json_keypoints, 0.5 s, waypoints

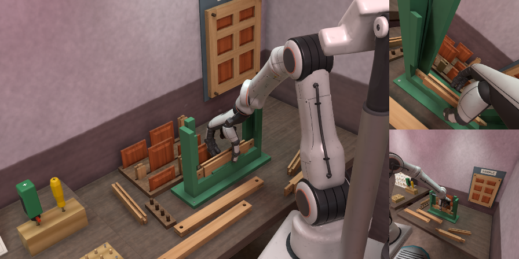R 520 -269 110, -11 5 -99, 98 -15 -12, 66, tips 22 23 177, 34 110 178, 9 110 178, -14 57 94, -30 56 84. Base. Camera -209 906 1133, 49 -68 -55, -83 -56 -5
{"arm": {"points": [533.0, -275.5, 229.4, 477.6, -262.8, 115.3, 562.2, -276.0, 105.3], "thumb": [21.6, 22.5, 176.8], "index": [34.0, 109.8, 178.1], "middle": [8.9, 110.2, 177.8], "ring": [-14.0, 57.4, 94.0], "little": [-30.0, 55.7, 84.5]}, "base": [0.0, 0.0, 0.000]}

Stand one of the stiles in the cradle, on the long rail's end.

{"arm": {"points": [521.6, -256.2, 282.7, 464.8, -258.6, 168.6, 549.9, -252.0, 158.5], "thumb": [21.3, 22.1, 176.3], "index": [34.0, 109.6, 178.0], "middle": [9.1, 110.4, 178.1], "ring": [-14.4, 57.1, 94.4], "little": [-29.2, 55.4, 84.4]}}
